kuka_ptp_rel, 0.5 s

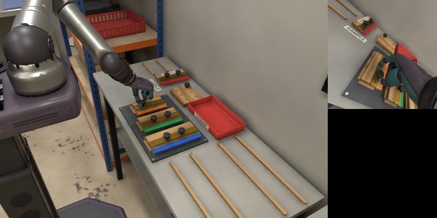R joints -73 77 -49 132 160 43 -97, 408 103 906, 0 0 -100, 100 0 0, 9, tips 0 29 125, 31 61 126, 7 45 70, -10 41 62, -21 41 56. Torso joints 838. Base. Camera 76 -731 1552, 36 71 -61, 89 -46 0

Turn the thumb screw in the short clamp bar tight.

GRIP(0.0)
SET_thumb({thumb_x 13.2, thumb_y 8.3, thumb_z 0.2})
SET_index({index_x -7.9, index_y -10.4, index_z -2.7})
